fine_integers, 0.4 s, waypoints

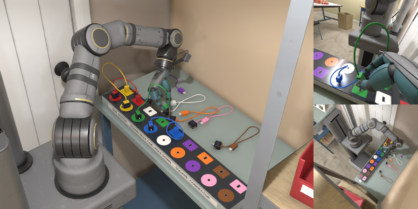R 409 69 970, 1 -54 -84, -100 6 -4, 5, tips 13 27 104, 13 50 105, 6 38 53. Base. Camera -250 -710 1838, 48 59 -65, 78 -62 1
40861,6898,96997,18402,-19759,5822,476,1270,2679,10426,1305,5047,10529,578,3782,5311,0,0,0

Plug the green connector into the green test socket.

40292,6335,93871,18282,-19303,6082,34,1287,3076,10324,1412,4624,10404,578,3732,5461,5,9,0
